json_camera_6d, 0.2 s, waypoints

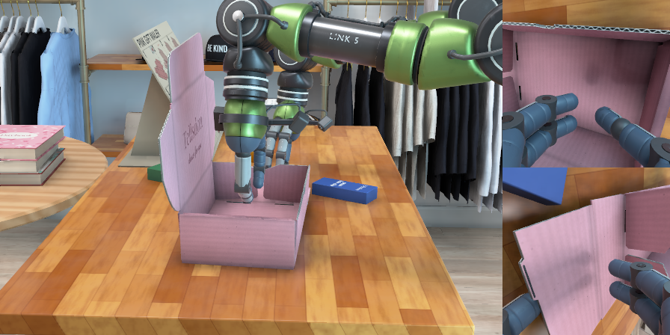R 45 6 1397, -23 85 -48, -11 -51 -85, 42, tips 0 -30 146, 12 29 147, -12 29 147. L -4 27 1097, 4 78 63, -14 63 -77, 16, tips 0 17 145, 12 -16 146, -12 -15 147. Base. Camera 422, 0 -96 -27
{"right": {"position": [0.045, 0.006, 1.397], "rotation": [0.967, 0.141, -0.213, -0.112, -0.513, -0.851], "gripper": 0.042, "thumb": [0.000, -0.030, 0.146], "index": [0.012, 0.029, 0.147], "middle": [-0.012, 0.029, 0.147]}, "left": {"position": [-0.004, 0.027, 1.097], "rotation": [0.989, 0.062, -0.134, -0.143, 0.626, -0.766], "gripper": 0.016, "thumb": [0.000, 0.017, 0.145], "index": [0.012, -0.016, 0.146], "middle": [-0.012, -0.015, 0.147]}, "base": [0.000, 0.000, 0.000]}

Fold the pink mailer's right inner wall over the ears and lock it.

{"right": {"position": [0.045, 0.006, 1.397], "rotation": [0.967, 0.141, -0.213, -0.112, -0.512, -0.851], "gripper": 0.042, "thumb": [0.000, -0.031, 0.145], "index": [0.012, 0.029, 0.147], "middle": [-0.012, 0.029, 0.147]}, "left": {"position": [0.002, 0.065, 1.148], "rotation": [0.988, 0.044, -0.146, -0.135, 0.700, -0.702], "gripper": 0.008, "thumb": [0.000, 0.013, 0.145], "index": [0.012, -0.012, 0.146], "middle": [-0.012, -0.010, 0.147]}, "base": [0.000, 0.000, 0.000]}
